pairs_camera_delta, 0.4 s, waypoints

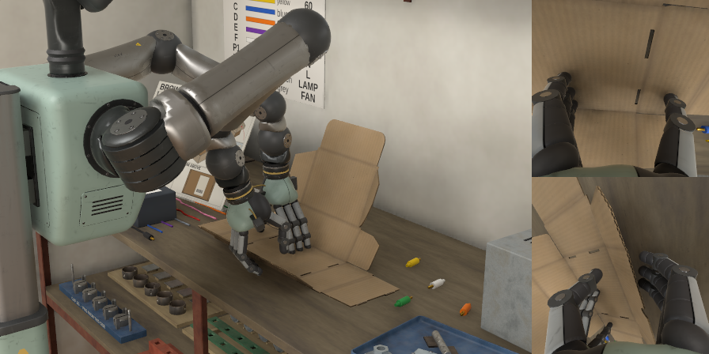R 5 163 1797, 36 84 40, -86 47 -20, 53, tips 0 -36 145, 23 35 147, 0 34 147, -23 34 147. L 31 135 2006, 5 95 32, -59 -23 78, 126, tips 0 76 145, 23 -76 146, 0 -74 146, -23 -74 146. Base. Camera 1591, -1 -96 -30

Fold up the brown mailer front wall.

R: position x=+20 y=-28 z=+7 rotation rx=-0.1 ry=+0.1 rz=+0.1 grip=-1 thumb thumb_x=+0 thumb_y=+0 thumb_z=+0 index index_x=+0 index_y=+0 index_z=+0 middle middle_x=+0 middle_y=-1 middle_z=+0 ring ring_x=+0 ring_y=+0 ring_z=+0 | L: position x=-1 y=+10 z=+3 rotation rx=+0.8 ry=-0.4 rz=+0.5 thumb thumb_x=+0 thumb_y=+0 thumb_z=+1 index index_x=+0 index_y=+3 index_z=+2 middle middle_x=+0 middle_y=+1 middle_z=+0 ring ring_x=+0 ring_y=+0 ring_z=+1 | base forward=+0 left=+0 turn_left=+0.0
